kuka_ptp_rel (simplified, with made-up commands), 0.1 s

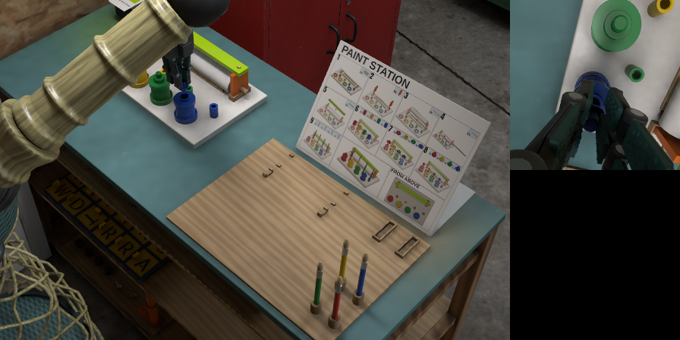R joints 126 18 45 110 -62 -53 -26, 668 -9 150, 0 0 -100, 100 7 0, 15. Torso joints 618. Base. Camera -153 -1259 1407, 44 51 -73, 76 -65 0

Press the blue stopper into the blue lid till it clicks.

PTP_REL {A1 -0.08, A2 -0.07, A3 0.01, A4 -0.13, A5 0.05, A6 -0.05, A7 -0.05}
GRIP(0.0)
